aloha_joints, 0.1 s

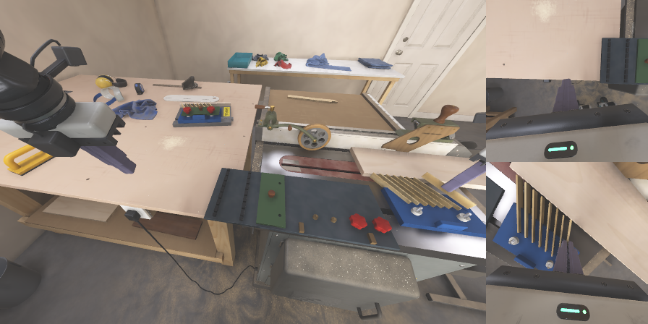R joints 82 71 -75 52 85 -92 -40, 459 -639 975, 5 2 -100, 36 -93 0, 3. L joints 98 64 -70 127 93 -101 63, 408 260 1113, 31 0 -95, 0 -100 0, 0. Torso joints 402. Base. Head 0 44. Camera 152 0 1375, 72 0 -69, 0 -100 0
[1.705, 1.118, -1.218, 2.215, 1.624, -1.768, 1.092, 0.00, 1.429, 1.232, -1.312, 0.910, 1.488, -1.603, -0.700, 0.02, 0.402, 0.000, 0.000, 0.000, -0.001, 0.767]

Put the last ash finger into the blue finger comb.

[1.705, 1.118, -1.218, 2.214, 1.624, -1.768, 1.092, 0.00, 1.403, 1.258, -1.302, 0.939, 1.516, -1.569, -0.696, 0.00, 0.402, 0.000, 0.000, 0.000, 0.001, 0.767]
